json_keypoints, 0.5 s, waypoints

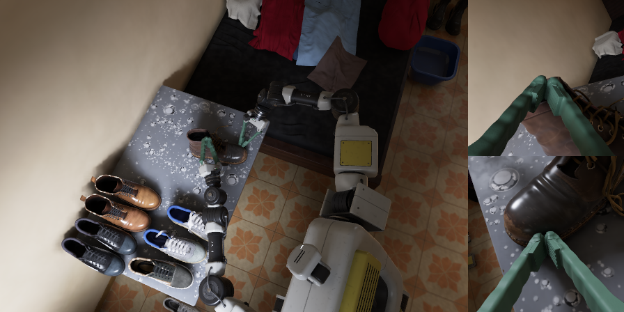R 618 -486 38, 23 67 -71, 95 -32 0, 0. L 741 -380 193, 53 -85 4, -58 -40 -71, 0. Camera 352 135 1540, 17 -34 -93, -93 -38 -4
{"right": {"points": [591.2, -566.3, 122.8, 608.9, -482.5, 38.2, 627.9, -488.8, 38.2]}, "left": {"points": [677.2, -278.0, 188.5, 735.0, -383.6, 186.2, 746.7, -375.6, 200.3]}}

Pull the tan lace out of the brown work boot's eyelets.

{"right": {"points": [593.5, -565.3, 120.0, 610.6, -481.5, 35.2, 629.6, -487.8, 35.2]}, "left": {"points": [678.5, -278.2, 177.8, 736.1, -383.9, 173.7, 748.1, -376.0, 188.2]}}
